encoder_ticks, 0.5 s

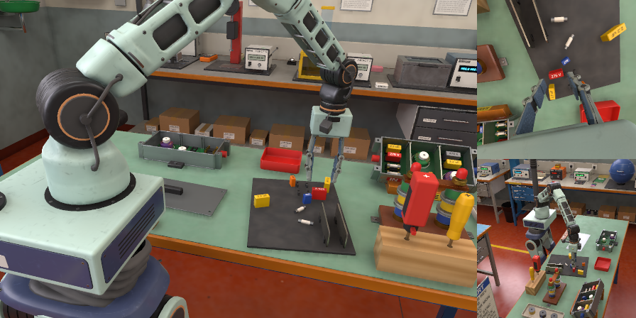R joints 43 50 0 80 0 49 -51, 458 -400 90, 0 1 -100, -12 99 1, 54. Torso joints 445. Base. Camera -426 -371 555, 87 20 -45, 24 -97 3
2541,2622,2049,2963,2052,2610,1472,54,445,0,0,2048

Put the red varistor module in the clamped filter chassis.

2540,2643,2049,2964,2052,2586,1473,54,445,0,0,2048
